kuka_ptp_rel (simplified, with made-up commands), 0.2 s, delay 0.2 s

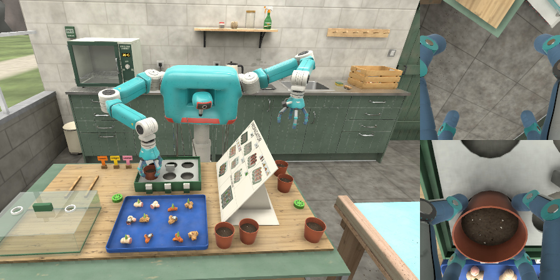R joints 74 44 -75 85 84 -81 5, 511 -191 78, 1 0 -100, 64 77 1, 62, tips 0 -37 123, 37 0 123, 0 38 123, -38 0 123. L joints 65 120 -63 128 -69 81 -70, 278 468 244, 0 0 -100, -11 -99 0, 110, tips 0 62 123, 62 0 123, 0 -62 123, -62 0 123. Torso joints 535. Base. Camera 1414 94 692, -89 -3 -45, -4 100 2

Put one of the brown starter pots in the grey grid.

R: PTP_REL {A1 1.14, A2 1.01, A3 0.99, A4 1.15, A5 1.04, A6 -1.61, A7 0.27}
R: GRIP(78.8)
R: SET_thumb({thumb_x 0.0, thumb_y -6.5, thumb_z 0.0})
R: SET_index({index_x 5.7, index_y 0.0, index_z 0.0})
R: SET_middle({middle_x 0.0, middle_y 4.7, middle_z 0.0})
R: SET_ring({ring_x -4.7, ring_y 0.0, ring_z 0.0})
L: PTP_REL {A1 -1.19, A2 -9.47, A3 -1.01, A4 -4.53, A5 -5.35, A6 -0.10, A7 -2.11}
L: GRIP(90.2)
L: SET_thumb({thumb_x 0.0, thumb_y -4.3, thumb_z 0.5})
L: SET_index({index_x 0.4, index_y 0.0, index_z -0.4})
L: SET_middle({middle_x 0.0, middle_y -0.4, middle_z -0.4})
L: SET_ring({ring_x -0.4, ring_y 0.0, ring_z -0.3})
SET_torso({t1 -1.4})
